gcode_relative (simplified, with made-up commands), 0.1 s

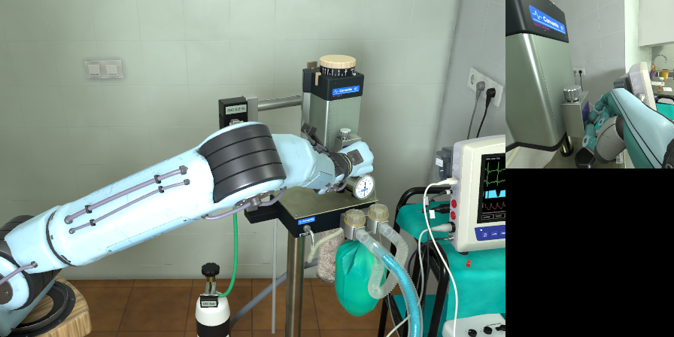R 961 -186 1245, 59 55 -59, 81 -45 38, 0, tips 16 38 106, 19 57 107, 6 44 66, -10 42 59, -22 40 54. Camera -8 -804 1767, 64 63 -44, 70 -71 0

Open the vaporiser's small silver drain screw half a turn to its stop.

G91 G1 X0.5 Y-0.2 Z0.5 A-1.7 B-5.1 C-0.3 S0.6
